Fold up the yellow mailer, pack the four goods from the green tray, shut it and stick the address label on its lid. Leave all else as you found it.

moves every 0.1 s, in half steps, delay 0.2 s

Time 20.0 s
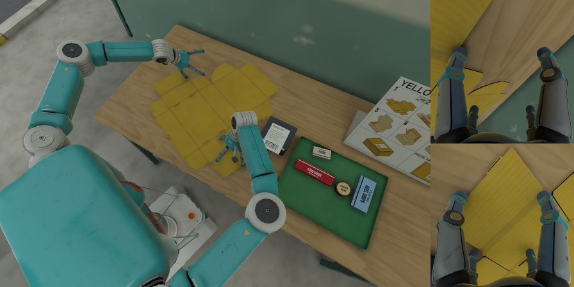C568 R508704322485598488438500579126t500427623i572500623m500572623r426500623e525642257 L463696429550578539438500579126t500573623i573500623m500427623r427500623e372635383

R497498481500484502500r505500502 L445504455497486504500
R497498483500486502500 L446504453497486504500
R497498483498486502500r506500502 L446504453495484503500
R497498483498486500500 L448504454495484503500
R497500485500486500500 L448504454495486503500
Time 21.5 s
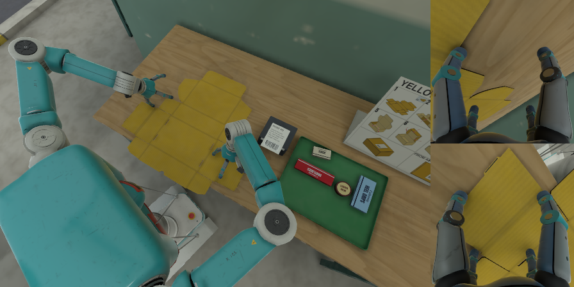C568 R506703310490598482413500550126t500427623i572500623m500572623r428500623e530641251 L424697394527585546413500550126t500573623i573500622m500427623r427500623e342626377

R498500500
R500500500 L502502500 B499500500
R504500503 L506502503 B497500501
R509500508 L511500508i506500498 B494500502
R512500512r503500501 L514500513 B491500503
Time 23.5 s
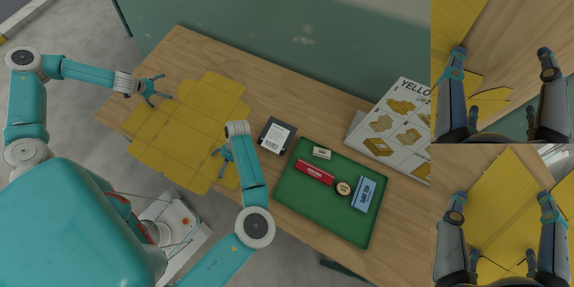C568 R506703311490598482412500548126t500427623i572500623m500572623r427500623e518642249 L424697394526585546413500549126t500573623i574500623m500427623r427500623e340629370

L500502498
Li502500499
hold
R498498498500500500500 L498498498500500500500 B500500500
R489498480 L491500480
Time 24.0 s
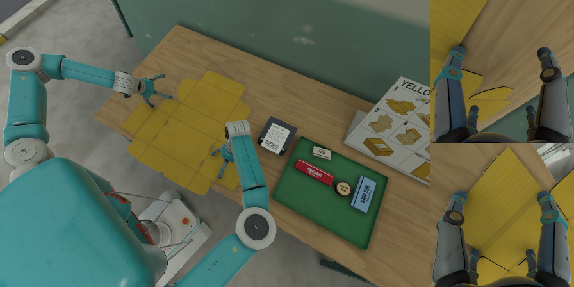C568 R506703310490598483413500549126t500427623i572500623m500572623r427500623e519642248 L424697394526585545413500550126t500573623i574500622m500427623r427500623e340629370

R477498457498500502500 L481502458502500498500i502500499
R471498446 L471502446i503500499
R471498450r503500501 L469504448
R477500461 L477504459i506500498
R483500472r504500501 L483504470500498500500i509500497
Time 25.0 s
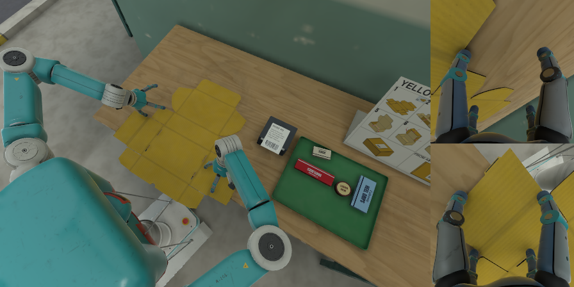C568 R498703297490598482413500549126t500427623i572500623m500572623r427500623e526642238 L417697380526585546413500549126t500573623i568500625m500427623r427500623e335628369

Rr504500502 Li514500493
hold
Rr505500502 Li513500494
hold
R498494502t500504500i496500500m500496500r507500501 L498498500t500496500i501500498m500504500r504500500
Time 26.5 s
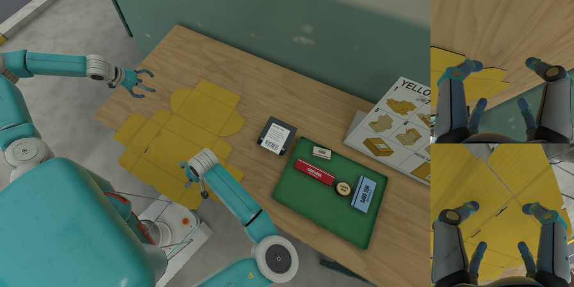C568 R469694297473595514416469544085t500448623i546500623m500546623r454500623e529643233 L415684392551583525430522568085t500553623i546500623m500455623r455500623e321621361

R408506483529500518500t500509500i495500500m500495500r505500500 L481492527488528479500t500491500i495500500m500505500r505500500
R420512483524500515500t500510500i495500500m500495500r505500500 L481494525485528481500t500490500i497500500m500503500r503500500
R443522479517500509500t500512500i496500500m500496500r503500500 L485494524485524483500t500498499i495500499m500505499r505500499
R467530480t500503499i493500498m500493498r507500498 L490494521483520485500t500491498i483500496m500517496r517500496
R485530483502500502500t500510497i481500494m500481494r518500494 L495496513479512490500t500497500i499500500m500501500r501500500
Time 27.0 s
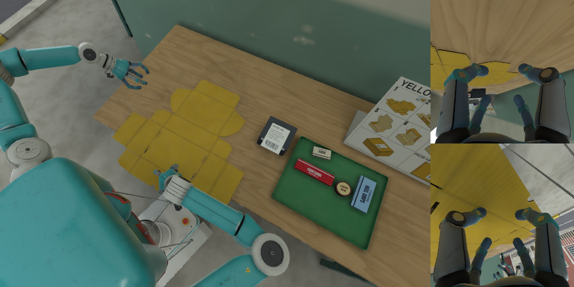C568 R444697293459583538422447534061t500461623i535500623m500535623r466500623e527654233 L411683399568573499455543578063t500540623i536500623m500464623r464500623e317622359

R492528488t500503499i496500499m500496499r504500499 L502496511476502496500t500489498i489500497m500511497r511500497
R497522495t500511498i490500497m500490497r510500497 L507500507471494503500t500499501i507500502m500493502r493500502
R500518498t500499502i509500503m500509503r491500503 L511500504468488508500m500494501r494500501
R500518500t500497502 L512502502468486510500e530502516
R500518500t500493503 L512500502468484510500e530502516
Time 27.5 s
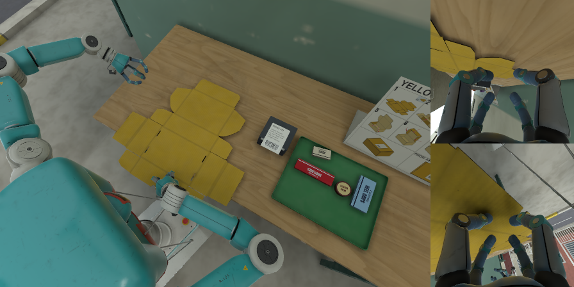C568 R441704290458582540423445533036t500473621i523500620m500523620r477500620e525662232 L411682402571567480460562567048t500533622i529500622m500471622r472500622e322627363

R500516498t500493502 L512500502468484508500
R500516498t500493502 L512502502468486508500
L511502504468486510500
L511500504468484510500e524530515
R498498500 L512500502468484508500e518536511
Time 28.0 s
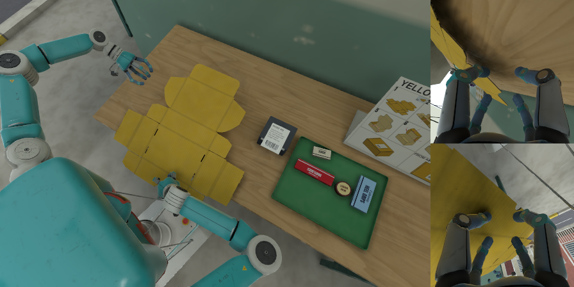C568 R441709290458582540423445533050t500468624i531500623m500531623r469500623e525665231 L415683403568566469446574539056t500535623i534500623m500466623r466500623e330629367

L510504502468486508500e523536508
L511502504468486510500e528534511
L511500504470486509500e525532509
Rt500499500 L506500501481490505500e515520507
hold
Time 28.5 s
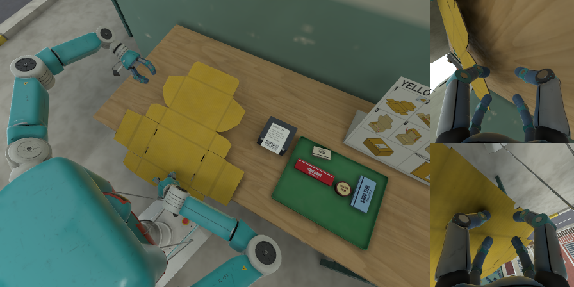C568 R441709290458582540423445533051t500467624i531500623m500531623r469500623e524665231 L418684404567562459435576507056t500535623i534500623m500466623r466500623e336638370

hold
L500496498
Rt500499500 L500498498500500502500
Rt500500499 L504498501487494504500e510514502
L510500502474488507500e523532506
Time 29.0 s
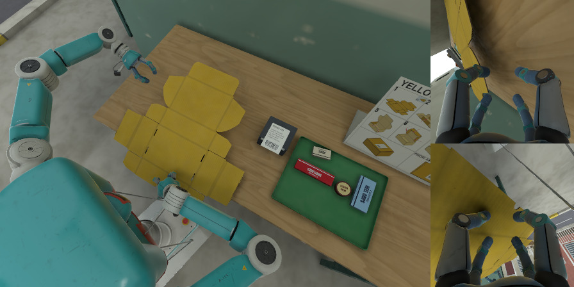C568 R441709290458582540423445533051t500467624i531500623m500531623r469500623e525666231 L419684404567560457434575501056t500535623i534500623m500466623r466500623e338640370

L511504504468486508500e526538503
L511504504468484510500e530536505
L511500504468484510500e530530503
Rt500499501 L512500502468486508500e530526502
L510502502468486508500
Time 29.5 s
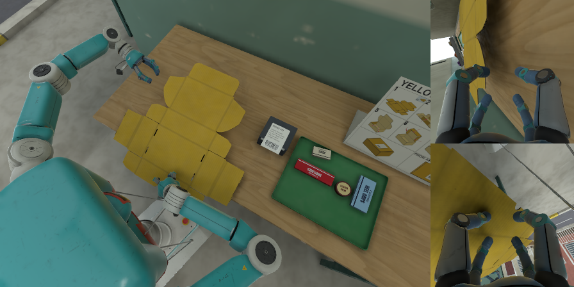C568 R441709290458582540423445533050t500468622i531500623m500531623r469500623e525666231 L421685405568554451429566475056t500535623i534500623m500466623r466500623e343647371

L510502502468484510500
Rt500500501 L512500502468484510500e528522501
L512502502466486508500
L511504504466484508500
L512500502468484510500
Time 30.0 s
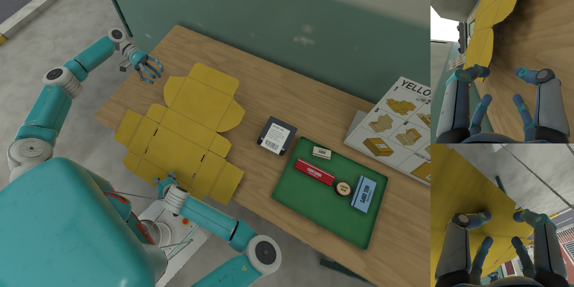C568 R441709290458582540423445533050t500468623i531500623m500531623r469500623e525666231 L425686405571544445429547447056t500535623i534500623m500466623r466500623e351653372

L510500502470486511500
L510500502468486508500
L510502502468484508500e519522497
Rt500498500 L512502502468484508500e519524495
L510502502468484510500
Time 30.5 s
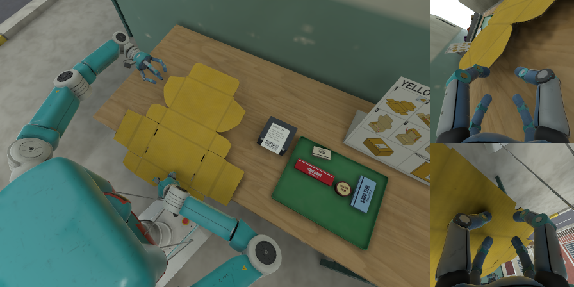C568 R441709290458582540423445533049t500469623i531500623m500531623r469500623e525666231 L428686406575534443435521427056t500535623i534500623m500466623r466500623e358656371

L512500502468486510500
L510502502468486508500
R500498500 L512502502468484508500
L510502502468484510500
Rt500498500 L510500502468486510500e501520492
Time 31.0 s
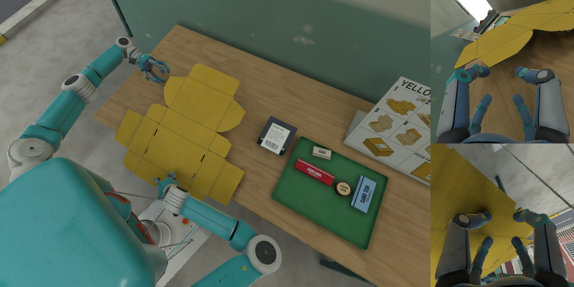C568 R441709290458582540423445533049t500469623i531500623m500531623r469500623e525666231 L431688407580524445446490416056t500535623i534500623m500466623r466500623e363660370

L512500502468484508500e499526494
L512502502468484508500e493522493
Rt500497501 L510502502468486510500e492518490
L508500501470486509500
L506498501481490505500
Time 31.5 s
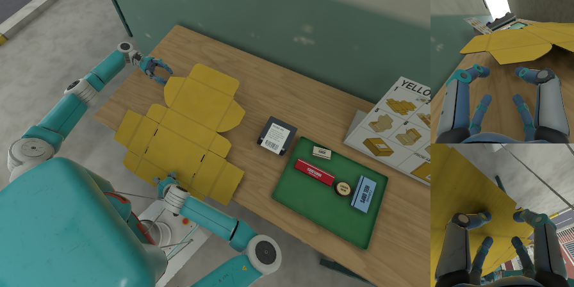C568 R441709290458582540423445533049t500469623i531500623m500531623r469500623e525665231 L435688408586516451460460417056t500535623i534500623m500466623r466500623e362666369

hold
hold
hold
L510482477507500497500t500496500i496500500m500504500r504500500
L522462457513500494500t500495500i495500500m500505500r505500500e444530484
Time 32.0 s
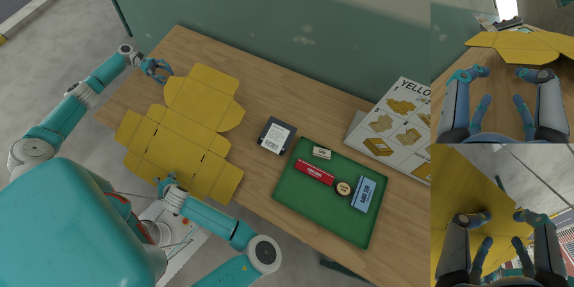C568 R441709290458582540423445533050t500468623i531500623m500531623r469500623e525666231 L436689409588513454467449421056t500535623i534500623m500466623r466500623e360668368

L524466458511498494500t500495500i495500500e460528486
L527484473t500495500i495500500m500505500r505500500
L528496481500500498500t500495500i495500500m500504500r504500500
L525498484t500495500i495500500m500504500r504500500
L516496489t500495500i495500500m500505500r505500500
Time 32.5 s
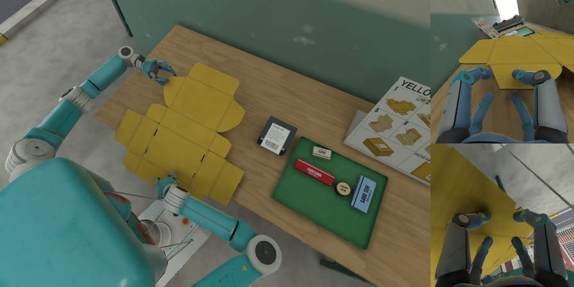C568 R441709290458582540423445533050t500468623i531500623m500531623r469500623e525666231 L442683401589514456466456417044t500528623i529500623m500471623r471500623e352673366

Lt500495500i495500500
Lt500495500i495500500m500504500r504500500
Lt500495500i495500500m500505500r505500500
Lt500495500i495500500
Lt500495500i495500500m500505500r505500500
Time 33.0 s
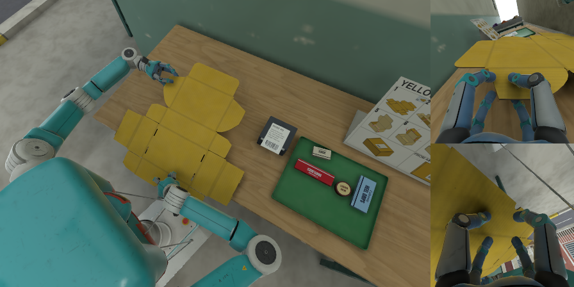C568 R441709290458582540423445533050t500468623i531500623m500531623r469500623e525666231 L445683399589513456465456417031t500521623i522500623m500477623r477500623e354674365

Lt500495500i495500500m500505500r505500500
Lt500495500i494500500m500505500r505500500
Lt500495500i494500500m500505500r505500500
Lt500495500i494500500m500505500r505500500
Lt500495500i494500500m500505500r505500500
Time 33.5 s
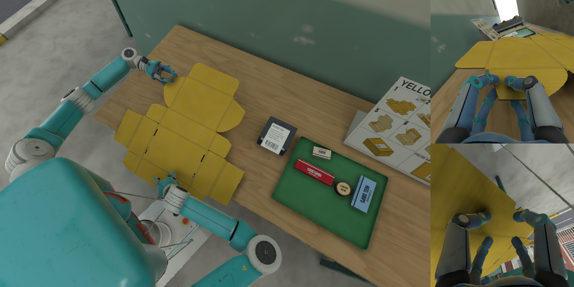C568 R441709290458582540423445533050t500468623i531500623m500531623r469500623e525666231 L445683399589513456465456417017t500513623i515500624m500483623r483500623e354674365

Lt500495500i494500500m500505500r505500500
Lt500495500i494500500m500505500r505500500
Lt500500499i493500500m500501500r506500500
Lt500493496i489500494m500510495r510500495
Lt500484489i478500483m500522485r521500485
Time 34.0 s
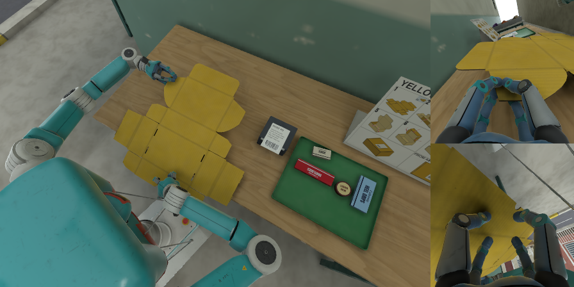C568 R441709290458582540423445533050t500468623i531500623m500531623r469500623e525666231 L445683399589513456465456417007t500508624i508500625m500488624r488500624e354674365

Lt500477484i469500472m500532475r530500475
Lt500478484i469500472r529500475
Lm500529477r528500477
Lm500528478r527500478
hold
